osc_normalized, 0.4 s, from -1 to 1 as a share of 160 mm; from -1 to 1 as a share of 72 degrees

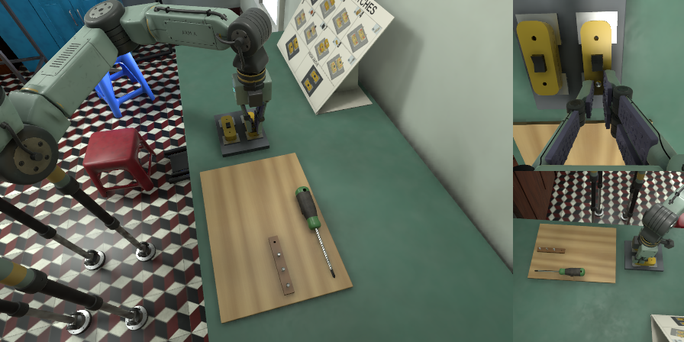R 690 155 55, 0 0 -100, 100 10 0, 11. Camera 650 -358 552, 5 58 -81, 99 -11 -2

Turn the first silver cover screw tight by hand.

[-0.022, -0.003, 0.003, -0.001, 0.000, -0.423, 1.00]
